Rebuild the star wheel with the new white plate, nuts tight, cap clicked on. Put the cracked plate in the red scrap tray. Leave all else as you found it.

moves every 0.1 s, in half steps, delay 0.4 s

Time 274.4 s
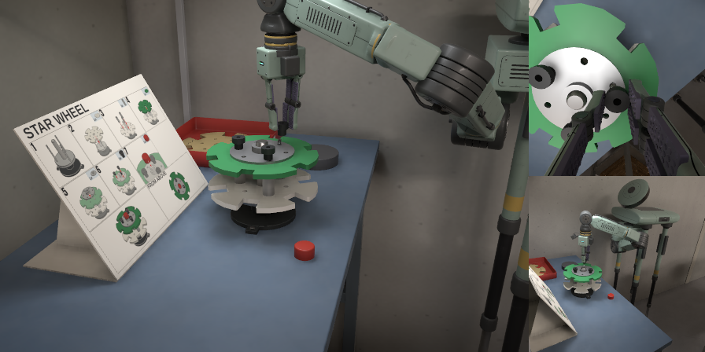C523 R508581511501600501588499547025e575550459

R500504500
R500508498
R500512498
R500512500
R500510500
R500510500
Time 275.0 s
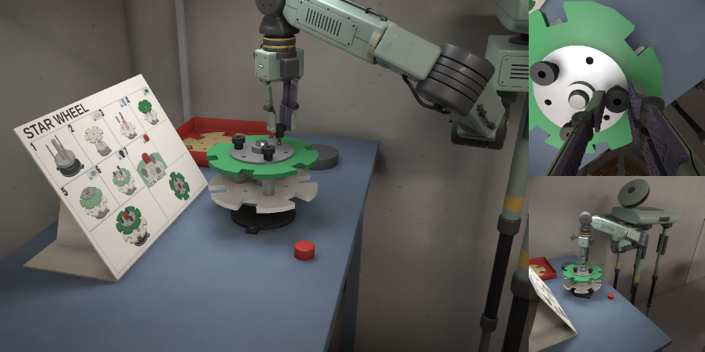C523 R507582511500600501586500550025e576550459

R500506500
hold
hold
R500504500498550500500
R500504500498600500500e481534495
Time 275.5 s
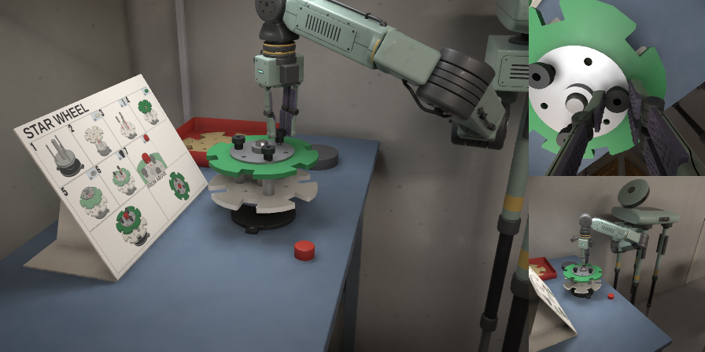C523 R507585511500600501586500550025e575551458

R500504498500618500500e490518496
R500504498500618500500e494512497
R500504498500620500500e498504500
R500504498500620498500e496506499
R500504498498618500500e500500500
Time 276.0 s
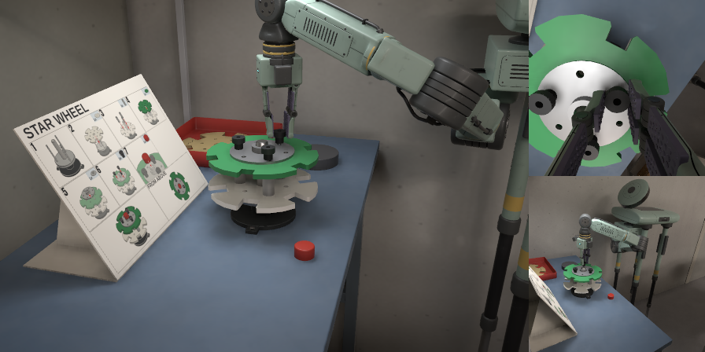C523 R507585511500600500600500495025e573555458

R500504498500620500500e500500500
R500504498498622498500e502498500
R500504498498622500500e502496500
R500504498500620500500e500502498
R500504498498620500500e502496500
